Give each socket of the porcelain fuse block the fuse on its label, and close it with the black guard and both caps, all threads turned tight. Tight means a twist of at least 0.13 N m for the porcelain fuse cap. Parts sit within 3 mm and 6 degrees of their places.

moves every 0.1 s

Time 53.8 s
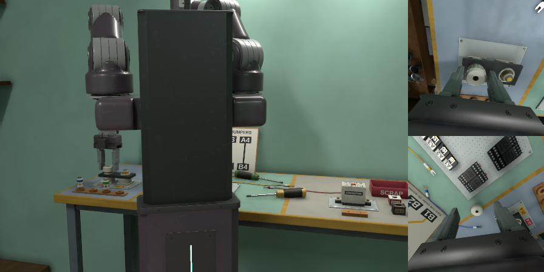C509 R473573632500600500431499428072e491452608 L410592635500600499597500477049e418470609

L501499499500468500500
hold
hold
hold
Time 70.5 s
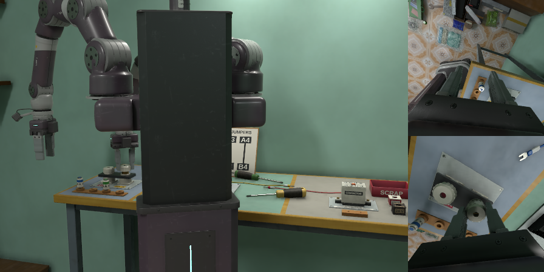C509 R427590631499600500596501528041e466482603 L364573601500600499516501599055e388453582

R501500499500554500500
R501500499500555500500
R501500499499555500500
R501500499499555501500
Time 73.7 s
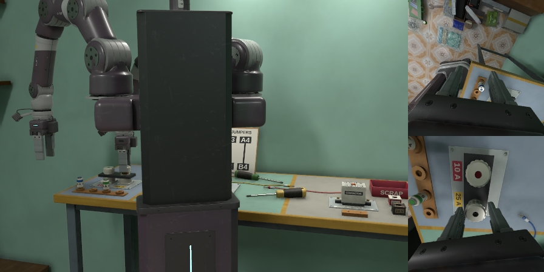C509 R427591631499600500494500600050e466482603 L364573602500600499516501599055e388453582

R501499499500445500500
R501499499501445501500
R501499499501445501500
R501499499500444500500
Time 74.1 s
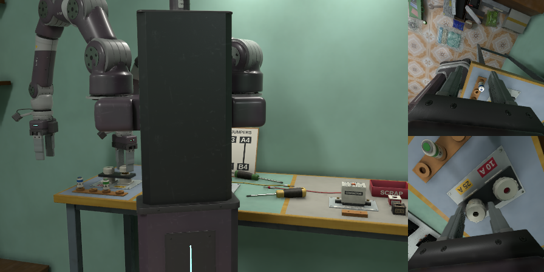C509 R427591631499600500422499563050e466482603 L364573602500600499516501599055e388453582

R501499499500445499500
R502499499500445500500
R501499499500445500500
R501499500501445500500
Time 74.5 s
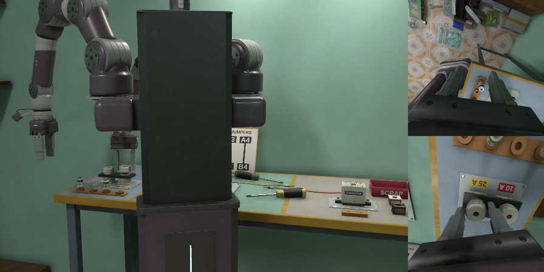C509 R427591631500600500401500484050e466482603 L364573602500600499516501599055e388453582

R501499499501445500500
R501498499500445500500
R501498499500445500500
R501499500500445500500
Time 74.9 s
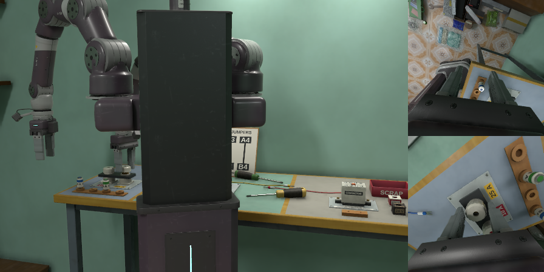C509 R427590631499600500446499416050e466482603 L364573602500600499516501599055e388453582

R501499499501445500500
R501499499501445500500
R501499499500445500500
R502499499500445500500
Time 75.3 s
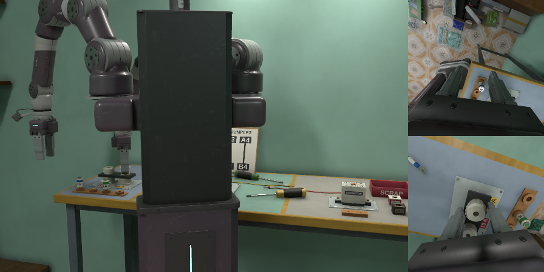C509 R427590631500600500526500404050e466482603 L364573602500600499516501599055e388453582

R502499500501445500500
R501499500501445500500
R500499499500445500500
R501499499500445500500
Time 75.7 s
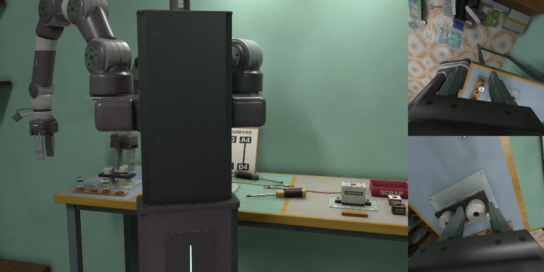C509 R427590631500600500589500455050e466483603 L364573602500600499516501599055e388453582

R501499499500453501484
R501499499500492501500
R502499499500533500500
R501499500500552500500
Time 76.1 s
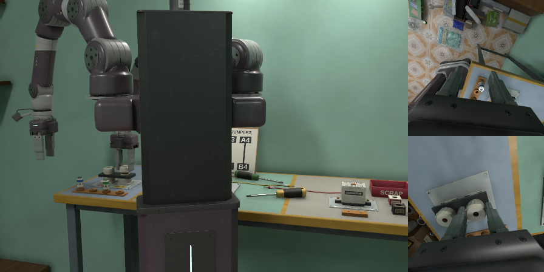C509 R427590631499600500587500450041e466482603 L364573602500600499516501599055e388453582

R501499499500555500500
R501499499500555500500
R501499499500555500490
R501499499499555500500
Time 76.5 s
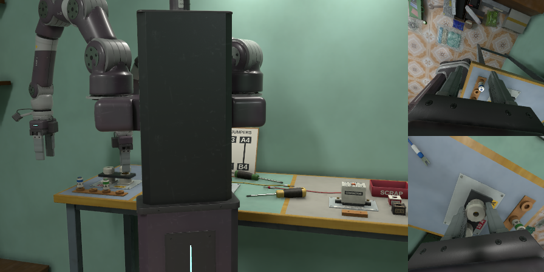C509 R427591631499600500521500402041e466482603 L364573602500600499516501599055e388453582

R501499500499555500500
R501499500499555500500
R501499500499556501500
R501499499499555501500
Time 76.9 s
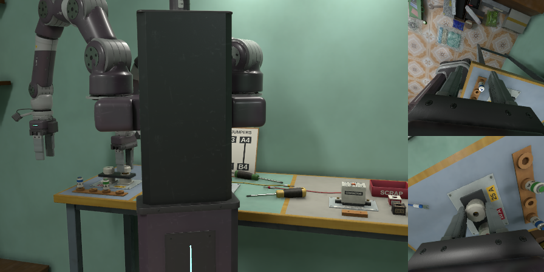C509 R427591631500600501441500419041e466483603 L364573601500600499516501599055e388453582

R501499499499555501500
R501499499499555501500
R501499500499555501500
R501499500499555501500
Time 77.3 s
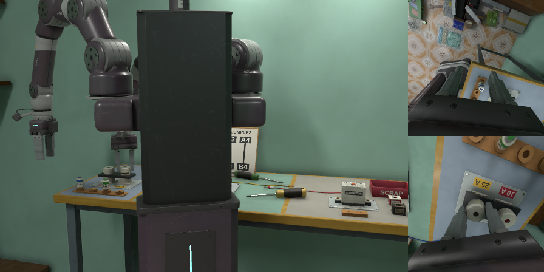C509 R427591631500600500401501490041e466483603 L364573601500600499516501599055e388453582

R501499500499555502500
R501499500500555502500
R501499500500555502500
R501499500500555502500
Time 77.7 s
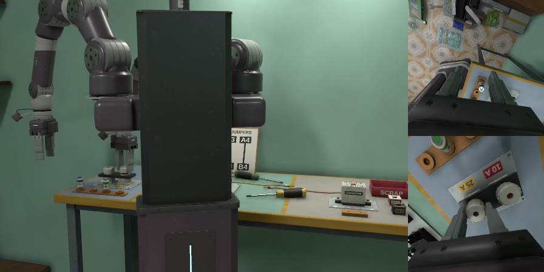C509 R427591631500600500426501567041e466483603 L364573602500600499516501599055e388453582

R501499500500555501500
R501499500500555501500
R501499500501555501500
R501499500501555501500
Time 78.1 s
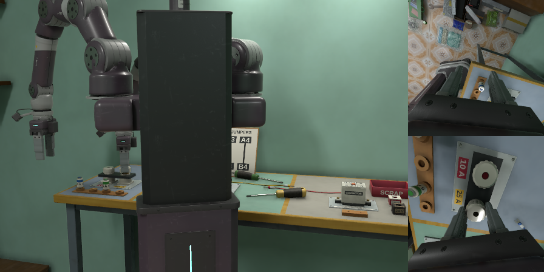C509 R427591631500600499500501600041e466483603 L364573602500600499516501599055e388453582

R501499500501551501500
R501499500501531501500
R501498500501511501500
hold
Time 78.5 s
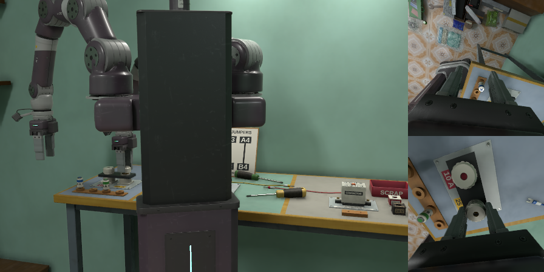C509 R427591631500600499539501592041e466483603 L364573602500600499516501599055e388453582

hold
R501498500501476501510
R501498500501453501509
R501499499501445501500
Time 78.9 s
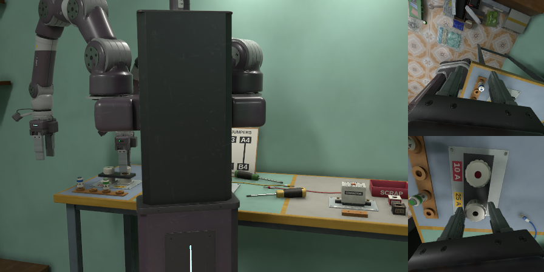C509 R427591631499600500495500600050e466483603 L364573602500600499516501599055e388452582

R501500499501444500500
R501499499501445500500
R501499499500445500500
R501499499500445500500
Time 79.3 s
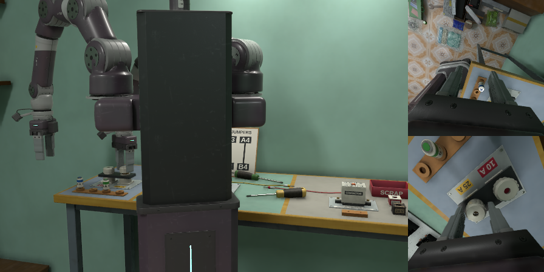C509 R427591631500600500422500562050e466483603 L364573602500600499516501599055e388453582

R501499499501446500500
R502499499501446500500
R502499499500445500500
R501499499500445500500
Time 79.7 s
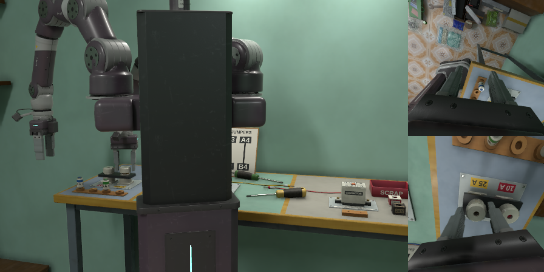C509 R427591631499600500401499485050e466483603 L364573602500600499516501599055e388453582

R501499500500445500500
R501499499500445500500
R501499499501445500500
R501499499501445500500
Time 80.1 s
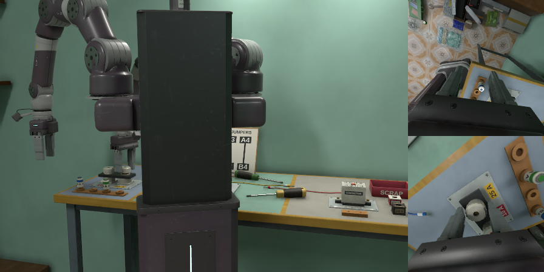C509 R427591631499600500445500416050e466483603 L364573602500600499516501599055e388453582

R501499499500445500500
R501499499500446500500
R501499500501445500500
R501499500501445500500
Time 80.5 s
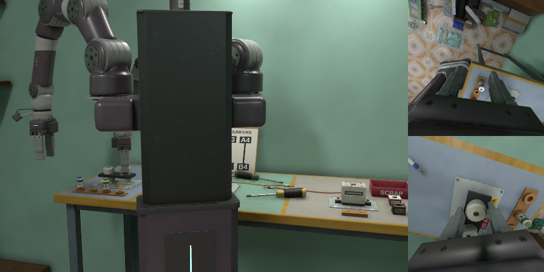C509 R427591631499600500525500403050e466483603 L364573602500600499516501599055e388453582

R501499499501445500500
R501499499500445500500
R501499499500445500500
R502499499501446500500
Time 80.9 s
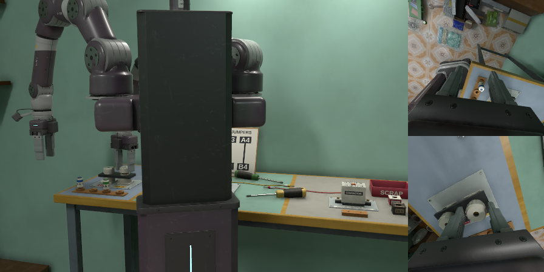C509 R427591631500600500589500454050e466483603 L364573602500600499516501599055e388453582

R501499499501446500500
R501499499500445500500
R501499499500445500500
R501499500500445501500
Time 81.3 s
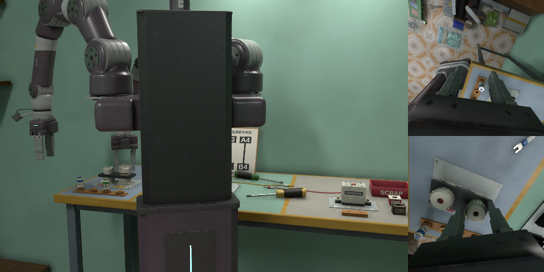C509 R427591631500600500594500534050e466483603 L364573602500600499516501599055e388453582

R501499500500449501500
R501499499501469500500
R501499499501489500500
hold
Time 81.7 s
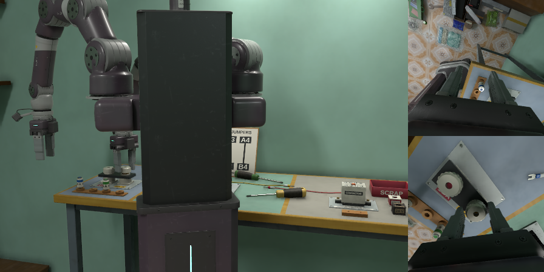C509 R427591631499600500574500568050e466483603 L364573602500600499516501599055e388453582

hold
R502499499500523500483
R501499499499546500500
R501499499499555500500
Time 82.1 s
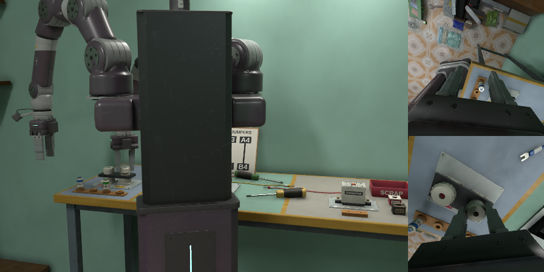C509 R427591631500600500596500529040e466483603 L364573602500600499516501599055e388453582

R501499499500555501500
R501499499500555501500
R501499499499555501490
R501499499499555501500
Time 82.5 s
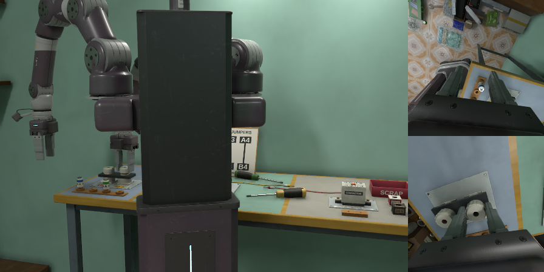C509 R427591631500600500586500449040e466483603 L364573602500600499516501599055e388453582

R501499499499555501500
R501499499499555501500
R501499499500555501500
R501499499500555501500
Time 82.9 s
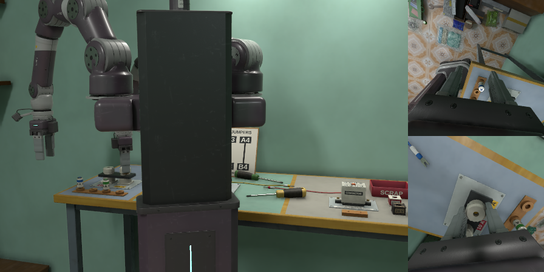C509 R427591631500600500519500402040e466483603 L364573602500600499516501599055e388453582

R501499499499555501500
R501499500500555501500
R501499500500555501500
R501499500500555501500
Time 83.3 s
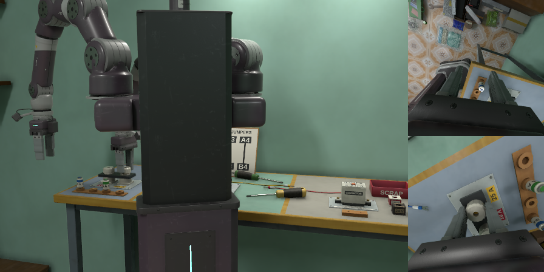C509 R427591631500600500440500420040e466484603 L364573601500600499516501599055e388453582

R501499500500555501500
R501499500500555501500
R501499500500555501500
R501499500500555501500
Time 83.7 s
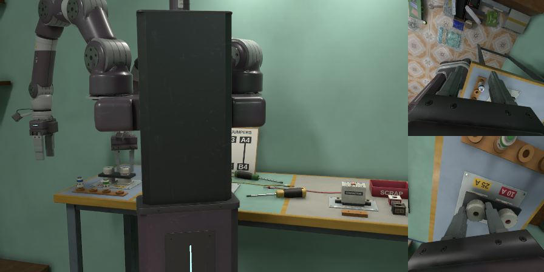C509 R427592631500600500400500491040e466484603 L364573601500600499516501599055e388453582

R501499500500554501500
R501499500500555501500
R501499500500555501500
R501499500500555501500
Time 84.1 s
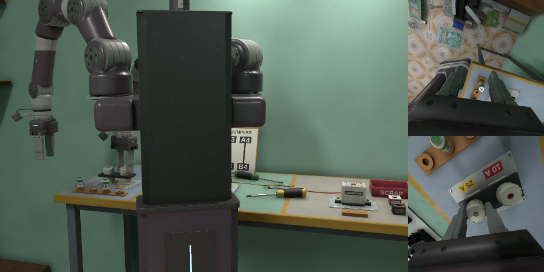C509 R427592631500600500426500567040e466484603 L364573602500600499516501599055e388453582

R501499500500555501500
R501499500500554501500
R501499500500555500500
R501499500500555500500
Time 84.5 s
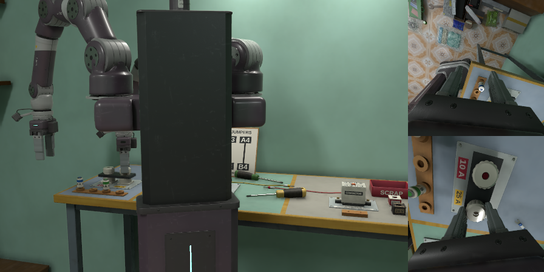C509 R427592631500600500500500600040e466484603 L364573602500600499516501599055e388453582

R501499500500551501500
R501498500500531500500
R501498500500511500500
hold
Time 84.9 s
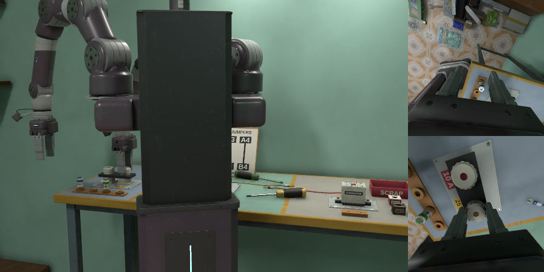C509 R427592631500600500538500592040e466484603 L364573602500600499516501599055e388453582

hold
R501498499500477500510
R501498499501454500500
R501498500501446501500
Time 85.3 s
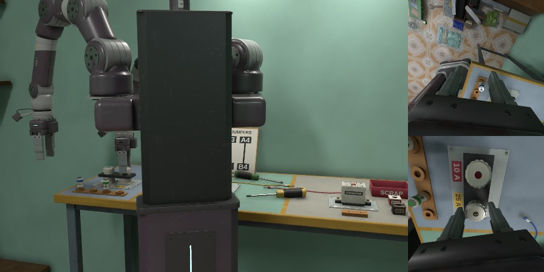C509 R427592631499600500495500600050e466484603 L364573602500600499516501599055e388453582

R502499499500446500500
R502500499500447500500
R501500499500447500500
R501499499500447500500
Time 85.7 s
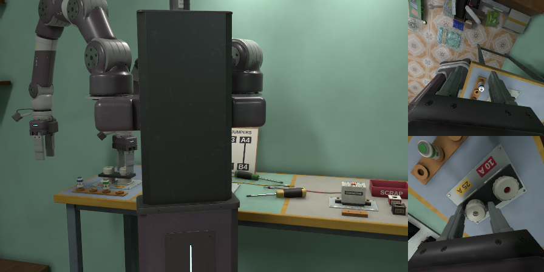C509 R427592631499600500424500566050e466484603 L364573602500600499516501599055e388453582

R501499499501446500500
R501499499501446500500
R501499499500446500500
R501499499500447500500
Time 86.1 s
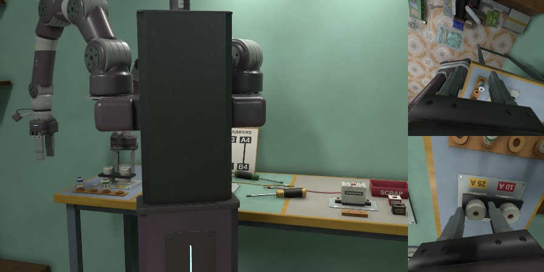C509 R427592631499600500401499490050e466484603 L364573602500600499516501599055e388453582

R502499499501447500500
R501499499501446500500
R501499499500447500500
R501499499500447500500
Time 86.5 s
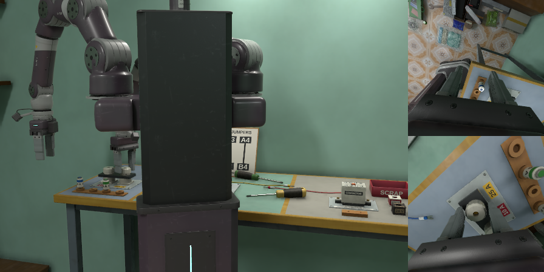C509 R427592631499600500439499421050e466484603 L364573602500600499516501599055e388453582

R501499500501447500500
R501499500501447500500
R501499499501446500500
R502499499501446500500
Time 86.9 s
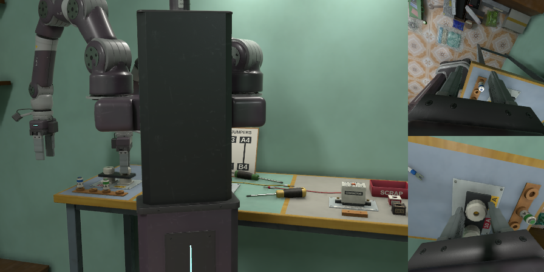C509 R427592631499600500516500401050e466484603 L364573602500600499516501599055e388453582

R502499499500446500500
R501499499500447500500
R501499499501447500500
R501498499501447500500
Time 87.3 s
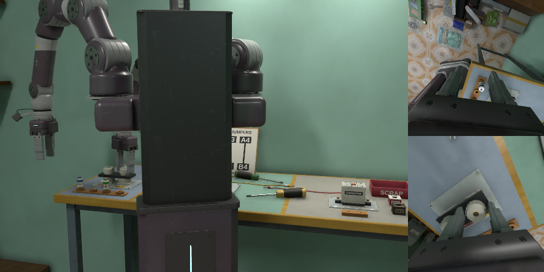C509 R427592631499600500582501443050e466484603 L364573602500600499516501599055e388453582

R501499499501447500500
R501499500501447500500
R501499500500447500500
R501499499500446500500
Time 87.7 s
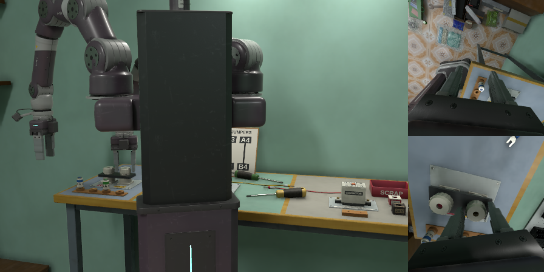C509 R427592631500600500598500521050e466484603 L364573602500600499516501599055e388453582

R501499499501450500500
R501499499501469501500
hold
R502499499500499500500
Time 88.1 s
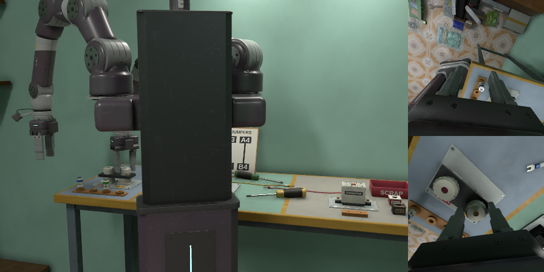C509 R427592631499600500583501556050e466483603 L364573602500600499516501599055e388453582

hold
R501499499500504500483
R501499499499523500500
R501499500499543500500
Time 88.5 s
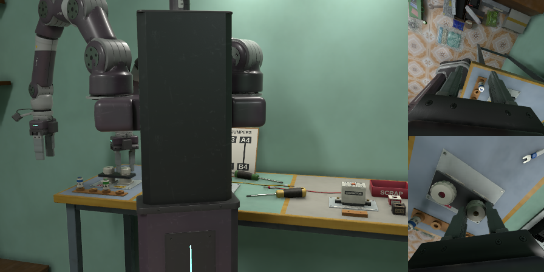C509 R427592631500600500594500535041e466484603 L364573602500600499516501599055e388453582

R501499500500552500500
R501499500500553500500
R501499500499553501490
R501499500500553501500
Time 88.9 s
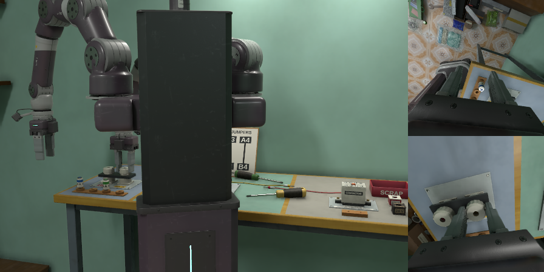C509 R427592631500600500590500456040e466484603 L364573601500600499516501599055e388453582

R501499500500554501500
R501499500499554501500
R501499500499553501500
R501499500500553501500
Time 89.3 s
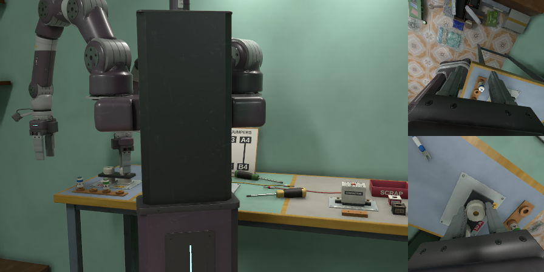C509 R427592631500600500530500405040e466484603 L364573601500600499516501599055e388453582

R501499500500554501500
R501499500500554501500
R501499500500553501500
R501499499500553501500
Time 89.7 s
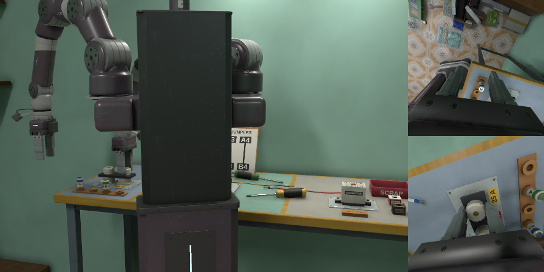C509 R427592631500600500451500413040e466484603 L364573602500600499516501599055e388453582

R501499499500553501500
R501499499500553501500
R501499499500554501500
R501499499500554501500
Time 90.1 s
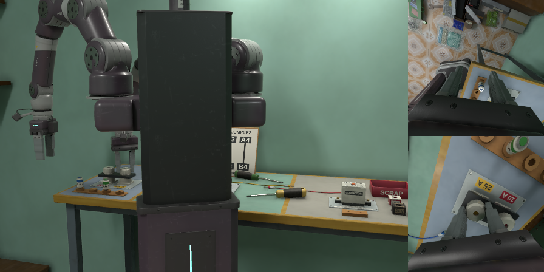C509 R427592631500600500403500476040e466484603 L364573602500600499516501599055e388453582

R501499499500553501500
R501499499500553501500
R501499499500553501500
R501499499500554501500
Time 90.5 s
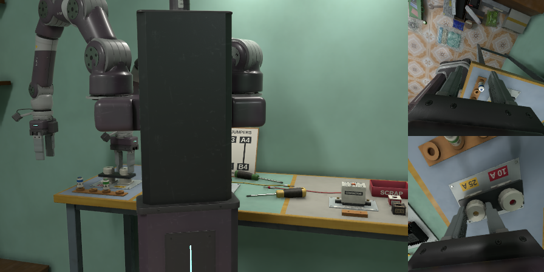C509 R427592631500600500415500553040e466484603 L364573602500600499516501599055e388453582

R501499499500554501500
R501499499500553501500
R501499499500554501500
R501499500500559501490
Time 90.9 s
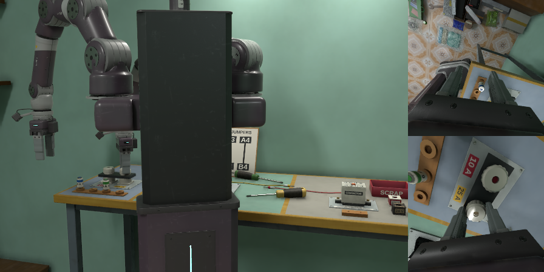C509 R427592631499600500477500597042e466484603 L364573602500600499516501599055e388453582

R502499500500558500490
R501499500500554500500
R501499500500536500500
hold
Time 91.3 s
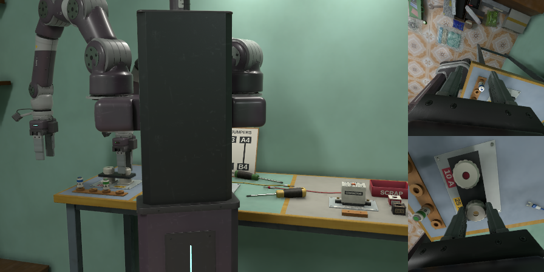C509 R427592631500600500534500594041e466484603 L364573601500600499516501599055e388453582

hold
hold
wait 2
R501499500500504501514
hold
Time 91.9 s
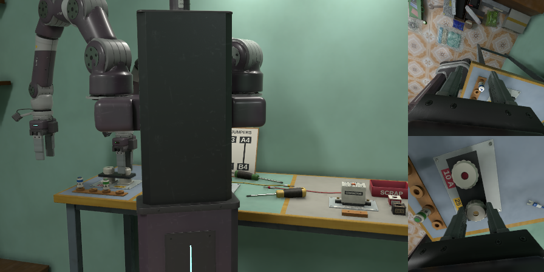C509 R427592631499600500536501593054e466484603 L364573601500600499516501599055e388453582

hold
hold
R501491498
R501477498
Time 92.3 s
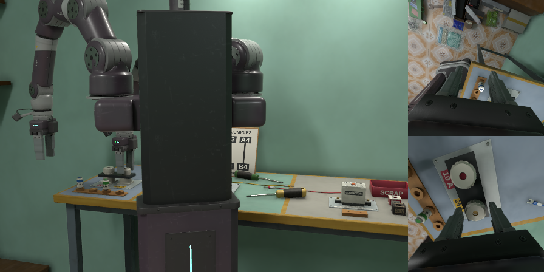C509 R427591631499600500538501592055e467483603 L364573602500600499516501599055e388453582

R506466496
R514459491
R523460484
R532468478
